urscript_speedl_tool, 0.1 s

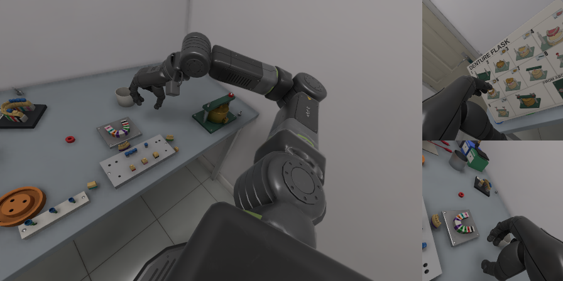R -127 337 406, -11 98 14, -98 -12 14, 34, tips 15 22 125, 24 72 125, 7 71 125, -10 40 66, -21 39 60. L -433 231 -246, -30 94 17, 81 34 -48, 96, tips 15 12 123, 21 -106 124, 4 -106 125, -13 -107 122, -28 -104 102. Base. Head -60 43. Camera 1201, 16 75 64, 98 -21 0

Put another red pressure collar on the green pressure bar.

speedl(in_tool([0.135, 0.222, 0.042, -0.06, 0.03, -0.62]), a=5) # right
rq_move(164) # right
set_thumb([0.000, 0.000, 0.000]) # right
set_index([0.000, 0.000, 0.000]) # right
set_middle([0.000, 0.000, 0.000]) # right
set_ring([0.000, 0.000, 0.000]) # right
set_little([0.000, 0.000, 0.000]) # right
speedl(in_tool([0.000, 0.000, 0.000, 0.00, 0.00, 0.00]), a=5) # left
rq_move(0) # left
set_thumb([0.000, 0.000, 0.000]) # left
set_index([0.000, 0.000, 0.000]) # left
set_middle([0.000, 0.000, 0.000]) # left
set_ring([0.000, 0.000, 0.000]) # left
set_little([0.000, 0.000, 0.000]) # left
set_base([0.000, 0.000, 0.00])
set_head([0.00, 0.00])
